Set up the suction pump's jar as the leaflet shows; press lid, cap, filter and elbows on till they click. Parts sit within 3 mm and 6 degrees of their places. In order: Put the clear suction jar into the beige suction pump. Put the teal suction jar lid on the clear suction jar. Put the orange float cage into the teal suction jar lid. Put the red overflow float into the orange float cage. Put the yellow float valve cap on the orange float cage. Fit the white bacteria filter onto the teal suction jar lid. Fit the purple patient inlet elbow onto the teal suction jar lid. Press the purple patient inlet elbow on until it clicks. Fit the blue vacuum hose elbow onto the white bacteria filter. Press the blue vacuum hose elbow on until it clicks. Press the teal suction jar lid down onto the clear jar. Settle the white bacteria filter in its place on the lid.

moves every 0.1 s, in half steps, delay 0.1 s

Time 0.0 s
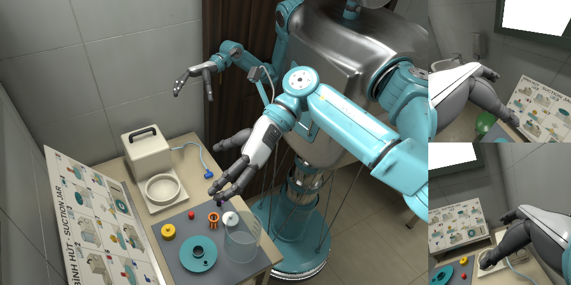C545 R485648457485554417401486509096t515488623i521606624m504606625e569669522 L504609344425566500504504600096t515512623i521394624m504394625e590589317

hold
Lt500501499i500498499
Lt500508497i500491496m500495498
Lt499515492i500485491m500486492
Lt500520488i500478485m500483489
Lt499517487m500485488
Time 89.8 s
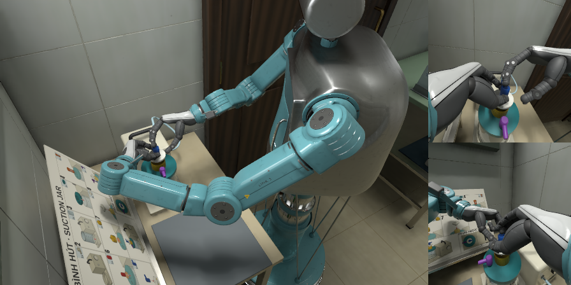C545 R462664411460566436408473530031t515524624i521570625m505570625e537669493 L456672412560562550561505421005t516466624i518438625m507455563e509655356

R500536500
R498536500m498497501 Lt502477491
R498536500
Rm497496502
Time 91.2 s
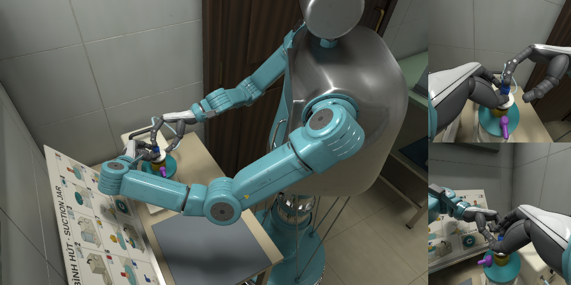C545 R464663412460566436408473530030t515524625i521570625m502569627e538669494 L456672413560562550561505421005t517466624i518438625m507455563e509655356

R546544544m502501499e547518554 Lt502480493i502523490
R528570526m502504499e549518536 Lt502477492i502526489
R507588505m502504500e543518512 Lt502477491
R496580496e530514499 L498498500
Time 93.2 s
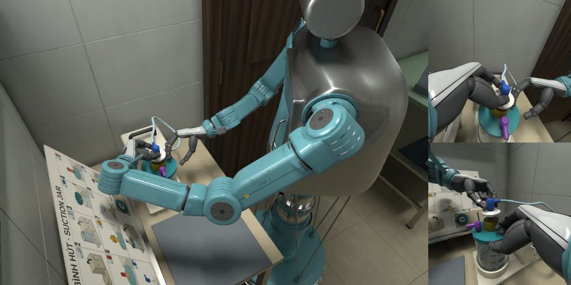C545 R471686419460566436408474530030t515524625i521570625m504569625e552676503 L456672413560562550561506421007t517468624i518437626m507455563e509655356

Lt500502500i501498500
Lt500506500i500495500m500501502
Lt499508500i498491499m500501505
L498500498500500502500i498490499m500502507
Rm498501501 L490490495495500510500i498491499m500501507
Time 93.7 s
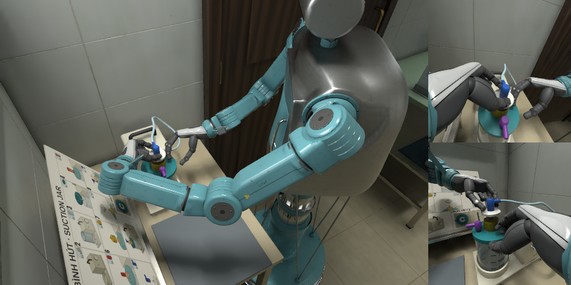C545 R471686419460566436408474530031t515524625i521570625m504570625e552676503 L456672413560562550561506421016t516475624i517431625m507456566e509655356

L483478489490500519500i497494499m500500506
L486464483486500525500i497497500
R500508502 L498454478484500527500i499503500
R507496505m499499501 L521450468484500527500i501504501m499500501
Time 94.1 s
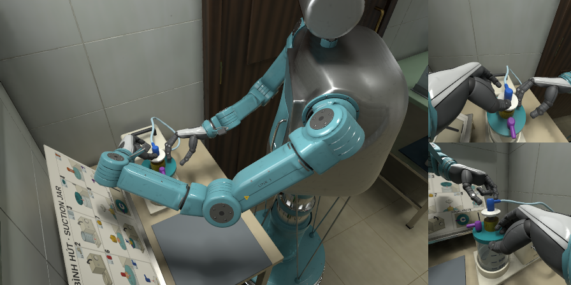C545 R471686419460566436408474530031t515524625i521570625m504570626e552676502 L453666410550574545559509420022t516477624i514424625m507456573e508653354

R517484507m499499500 L544452458484500527500
R539476509 L564462448486500525500i501502500
R561476509m501499499e530504517 L575470443490502521500i500502500m500500501
R571480510e538506521 L577474443491502517500
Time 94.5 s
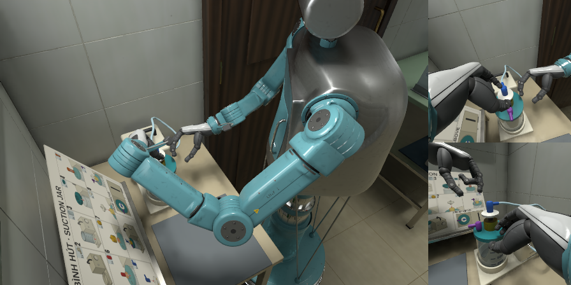C545 R477683421461567437408475530031t515524625i521570625m503570626e554676504 L462658400533587536558512419020t516478624i515428625m506457574e514656343

R571482510e542508516 L572478446491500517500
R559486509e537506513 L556484457491500513500
R543490506e527504510 L539488468495502508500
R524494504 L521494484
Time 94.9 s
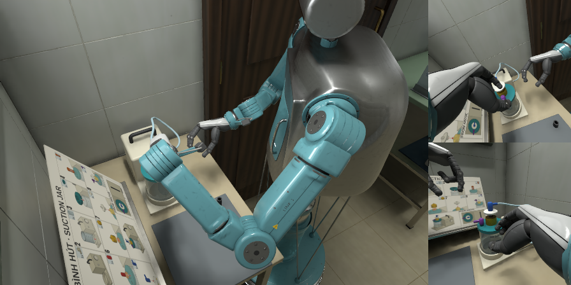C545 R491679422461567437408475530030t515524625i521570625m504569625e563677508 L476653389522593530556513418020t516478624i515428625m506457574e525659332

R510498501 L507498493
L502500498498500500500
hold
L500500500500500500500
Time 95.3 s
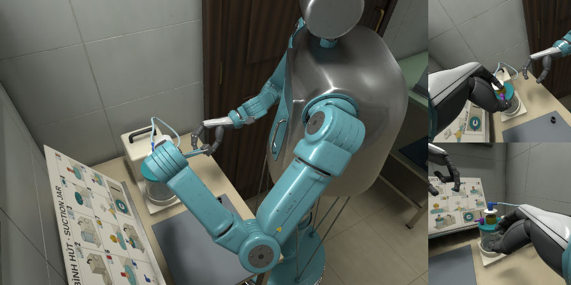C545 R493679423461567437408475530030t515524625i521570625m504569625e565678508 L478653388521593529556513418020t516478624i515429625m506457574e527659329

R500500500
hold
hold
L491506507506488495500t500506500i500494500
L479514514509476491500t500512500i500488500
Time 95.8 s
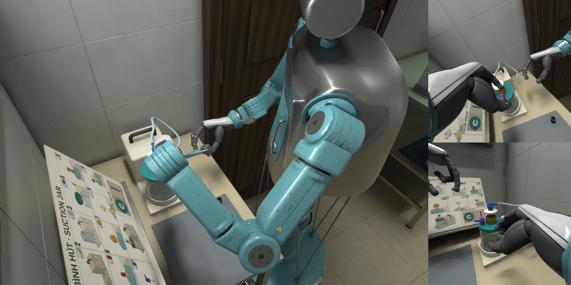C545 R493679423461567437408475530030t515524625i521570625m504569625e565678508 L478653388521593530556513418020t516478624i515429625m506457574e527659329

L475518516511472489500t500517500i500484500
L475518516511470489500t500515500i500486500
L475518518511470489500i500491500
L475518518511470489500e512522525
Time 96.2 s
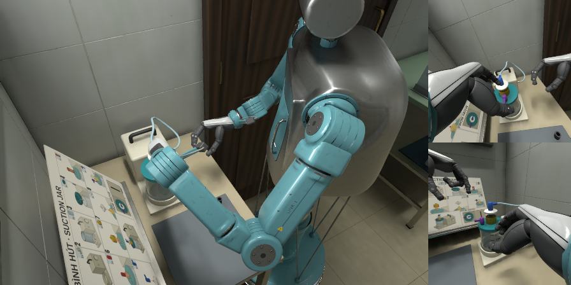C545 R493679423461567437408475530030t515524625i521570625m504569625e565678508 L473656391522589541571514431043t516493624i515413626m506457574e529663332

L475518518511470489500
L473518516511470489500
L475518516511470489500
L475518518511470489500
